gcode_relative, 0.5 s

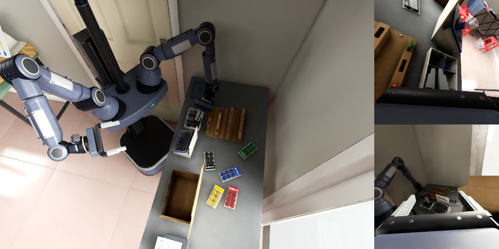R 385 -220 393, 39 91 -16, 90 -41 -12, 110. L 407 223 31, 14 -73 -67, -72 -53 44, 7. Base. Camera 869 -263 1131, -38 32 -87, 70 71 -4

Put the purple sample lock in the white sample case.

T2 G91 G1 X-0.5 Y0.3 Z-1.4 A0.0 B0.0 C0.0 S10.7
